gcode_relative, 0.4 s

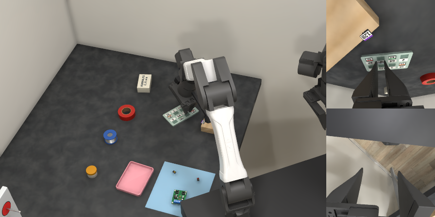R 224 -95 910, -10 -5 -99, 0 100 -5, 75. L 527 277 806, 38 11 -92, -28 96 0, 15. Camera -657 665 2192, 65 -17 -74, -32 -95 -7

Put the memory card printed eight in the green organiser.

T2 G91 G1 X-2.0 Y0.1 Z-5.8 A0.0 B0.7 C0.0 S13.6
